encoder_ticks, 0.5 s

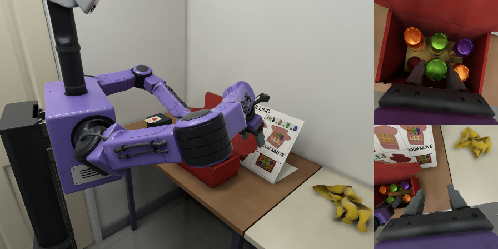R joints 130 55 56 108 73 69 21, 580 -228 1134, 49 10 -87, 21 -98 0, 58. L joints 96 17 69 100 39 89 77, 524 19 958, 44 11 -89, 23 -97 0, 52. Torso joints 820. Base. Camera 10 -817 1565, 42 80 -43, 89 -46 1
3527,2671,2681,3282,2876,2836,2288,58,3140,2242,2838,3183,2489,3063,2921,52,820,0,0,2048

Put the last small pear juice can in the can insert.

3527,2671,2681,3282,2876,2836,2288,58,3096,2231,2817,3159,2458,3030,2947,67,820,0,0,2048
